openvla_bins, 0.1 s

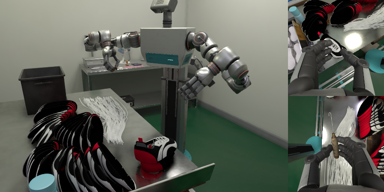R -202 -186 1415, 28 95 -14, -85 18 -49, 10, tips 0 -16 145, 23 10 147, 0 12 146, -23 13 146. L 180 -16 966, -74 63 23, 13 -20 97, 22, tips 0 21 145, 23 -19 146, 0 -19 147, -23 -19 146. Base. Camera 611, -1 -95 -32

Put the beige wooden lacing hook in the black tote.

128 128 128 128 128 128 0 128 128 128 128 128 128 128 128 128 128 128 128 128 128 128 128 128 128 43 128 128 128 128 128 128 128 128 128 128 128 128 113 108 139
